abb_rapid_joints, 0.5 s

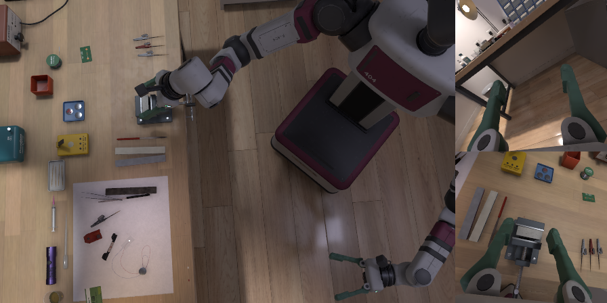R joints 31 38 106 7 -108 47, 519 -463 841, 48 -48 -74, -70 -71 0, 62. L joints 12 32 75 116 -52 74, 531 246 661, 67 -73 -9, -72 -62 -31, 100. Torso joints 561. Camera 632 -77 1822, -15 -13 -98, -65 76 0
T_ROB_R: MoveAbsJ [31.4,37.8,106.1,7.2,-107.9,47.1], vmax, fine, tool0;
T_ROB_R: g_MoveTo 61.8;
T_ROB_L: MoveAbsJ [12.1,32.0,74.7,116.3,-52.0,74.1], vmax, fine, tool0;
T_ROB_L: g_MoveTo 100.0;
Set_torso [561.3];

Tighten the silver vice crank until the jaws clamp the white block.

T_ROB_R: MoveAbsJ [20.8,14.1,127.7,-26.9,-107.2,33.0], vmax, fine, tool0;
T_ROB_R: g_MoveTo 27.8;
